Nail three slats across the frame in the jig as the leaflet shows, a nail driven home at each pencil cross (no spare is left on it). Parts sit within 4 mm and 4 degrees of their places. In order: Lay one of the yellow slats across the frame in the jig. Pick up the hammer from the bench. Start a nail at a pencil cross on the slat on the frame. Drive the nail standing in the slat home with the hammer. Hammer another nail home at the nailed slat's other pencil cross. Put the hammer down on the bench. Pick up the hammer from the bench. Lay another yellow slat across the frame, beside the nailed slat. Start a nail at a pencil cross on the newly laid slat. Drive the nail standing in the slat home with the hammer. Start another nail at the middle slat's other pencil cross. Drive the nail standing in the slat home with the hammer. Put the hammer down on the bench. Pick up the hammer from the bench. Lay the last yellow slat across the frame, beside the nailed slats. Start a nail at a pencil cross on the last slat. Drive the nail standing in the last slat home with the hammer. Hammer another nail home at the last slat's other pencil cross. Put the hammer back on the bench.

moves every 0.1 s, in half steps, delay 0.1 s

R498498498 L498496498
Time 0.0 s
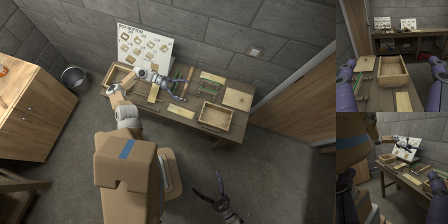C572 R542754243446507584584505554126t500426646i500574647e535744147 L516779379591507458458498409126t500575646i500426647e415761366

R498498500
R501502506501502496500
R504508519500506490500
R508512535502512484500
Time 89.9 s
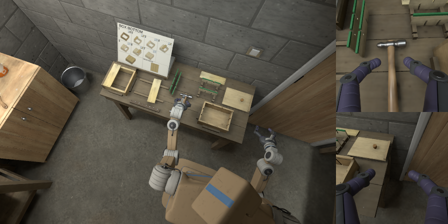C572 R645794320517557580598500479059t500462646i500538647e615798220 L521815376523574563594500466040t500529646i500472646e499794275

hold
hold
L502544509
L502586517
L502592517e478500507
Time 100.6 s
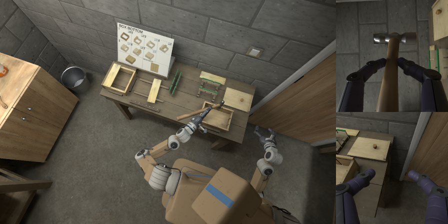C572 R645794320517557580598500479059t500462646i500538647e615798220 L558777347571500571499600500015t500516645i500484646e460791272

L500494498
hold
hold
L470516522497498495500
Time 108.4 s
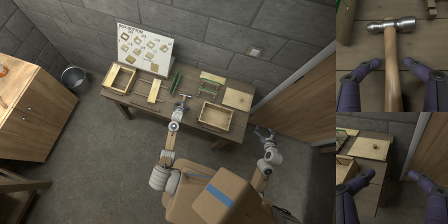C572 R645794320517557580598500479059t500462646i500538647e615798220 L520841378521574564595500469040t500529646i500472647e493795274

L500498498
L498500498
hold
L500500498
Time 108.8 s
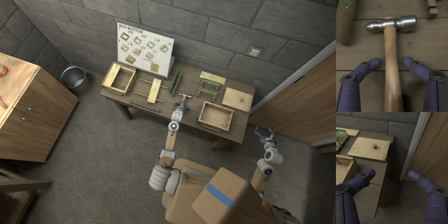C572 R645794320517557580598500479059t500462646i500538647e615798220 L520842378521574564595500469040t500529646i500472647e493795274

hold
L500496498
Li500501500
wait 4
L501494496t500495500i500506500
L500490498498502500500
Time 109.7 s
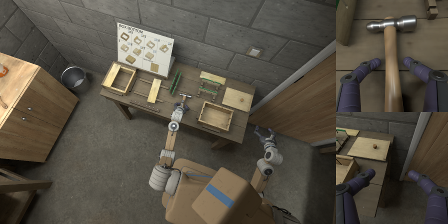C572 R645794320517557580598500479059t500462646i500538647e615798220 L520842378521574564595500469040t500529646i500472647e493795274

Lt500495500
Lt500495500i500506500
Lt500495500i500506500
Lt500495500
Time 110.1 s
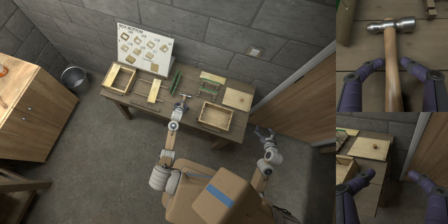C572 R645794320517557580598500479059t500462646i500538647e615798220 L520841378521575563595500468028t500523646i500478647e493795275

Lt500495500i500506500
Lt500495500i500501500
Lt500499500i500503499
Lt500489495i500518492
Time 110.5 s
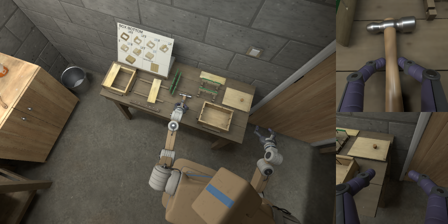C572 R645794320517557580598500479059t500462646i500538647e615798220 L520841378521575563595500468019t500518647i500481647e493795275

Lt500479489i500533482
Lt500472485i500541475
hold
Lt500474486
L499492496502500502500
L503478497507500514500
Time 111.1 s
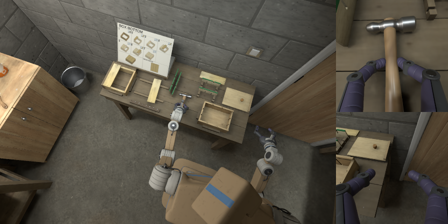C572 R645794320517557580598500479059t500462646i500538647e615798220 L520841378521575563595500468015t500516645i500484646e493795275

L507466497510500527500
L509466496511500533500
L508472494513500534500
L507476495513500534500
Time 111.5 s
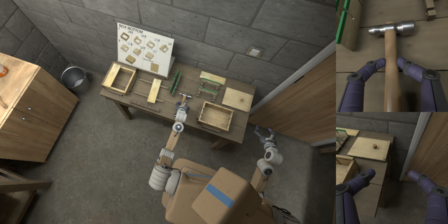C572 R645794320517557580598500479059t500462646i500538647e615798220 L521837378509574567593517468015t500516645i500484646e490795276

L505480495513500534500
L503482497513504532500
L501486496513508532500
L503488497513512532500
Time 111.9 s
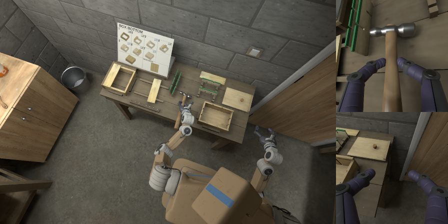C572 R645794320517557580598500479059t500462646i500538647e615798220 L522833378491566574584545470015t500516645i500484646e487792283

L503488495515512532500
L501488496516512530500e500488518
L501488496514512530500e500490516
L499490496514514528500
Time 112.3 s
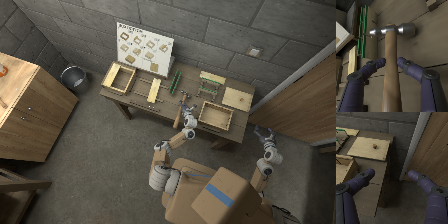C572 R645794320517557580598500479059t500462646i500538647e615798220 L522832378484557581570564468015t500516645i500484646e487790285

L497492497516516528500
L495494497517518526500
L497496497517518524500
L495498497517520524500
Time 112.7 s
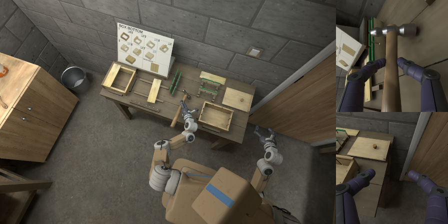C572 R645794320517557580598500479059t500462646i500538647e615798220 L521830378484544588550581469015t500516645i500484646e485789286

L492496498519520523500
L490498500520522521500
L490498500518522519500
L490498498518522519500
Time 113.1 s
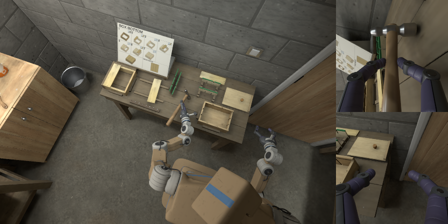C572 R645794320517557580598500479059t500462646i500538647e615798220 L519831378493528596528593475015t500516645i500484646e480790285

L493494496520524519500
L494480499522524519500
L494464501523522518500
L498446500520522513500e457476519
